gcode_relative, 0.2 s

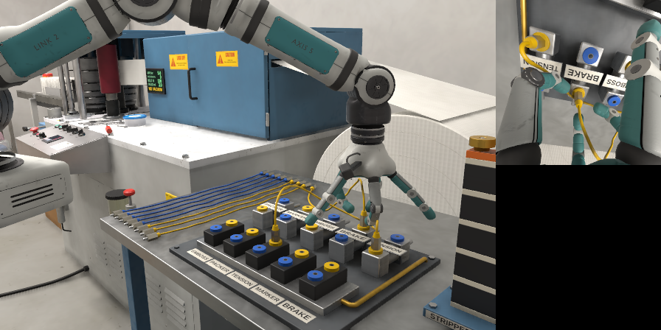R 475 -548 876, 2 1 -100, 84 54 2, 51, tips 0 -34 135, 111 -36 131, 19 27 135, -19 27 135, -112 -37 130. Base. Camera -289 -756 1189, 82 50 -26, 51 -86 -3

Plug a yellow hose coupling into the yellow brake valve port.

G91 G1 X0.8 Y0.1 Z1.8 A0.0 B0.0 C0.0 S51.5
M100 (index) 1.2 -0.4 -1.1
